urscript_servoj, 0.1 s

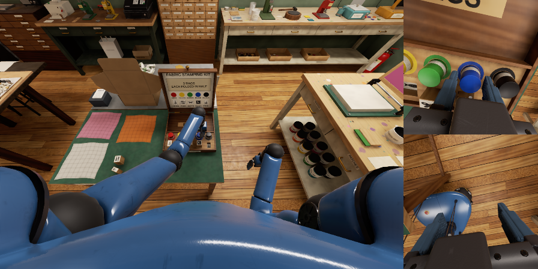R joints 22 -8 114 0 -106 -22, 360 -330 872, 0 0 -100, 0 -100 0, 94. L joints -21 34 55 0 -89 22, 593 18 864, 0 0 -100, 2 -100 0, 46. Torso joints 745. Base. Head 0 58. Camera 99 0 1657, 53 0 -85, 0 -100 0
servoj([0.3893, -0.1386, 1.9842, 0.0010, -1.8440, -0.3890]) # right
rq_move(0) # right
servoj([-0.3698, 0.5922, 0.9649, -0.0038, -1.5579, 0.3863]) # left
rq_move(131) # left
set_torso([0.745])
set_base([0.000, 0.000, 0.0000])
set_head([0.0014, 1.0122])

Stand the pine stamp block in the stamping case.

servoj([0.3891, -0.1392, 1.9851, 0.0010, -1.8440, -0.3889]) # right
servoj([-0.3628, 0.5734, 1.0620, -0.0038, -1.6366, 0.3430]) # left
set_base([0.000, 0.000, 0.0001])
set_head([0.0041, 1.0116])
